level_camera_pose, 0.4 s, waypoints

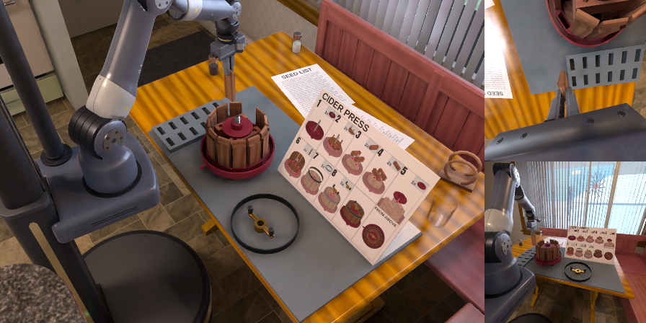R -49 914 1264, 0 100 0, -73 0 -69, 7. Base. Camera 1862, 0 73 68, 100 0 0
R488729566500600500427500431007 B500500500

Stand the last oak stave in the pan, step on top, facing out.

R502726551500600500447500415000
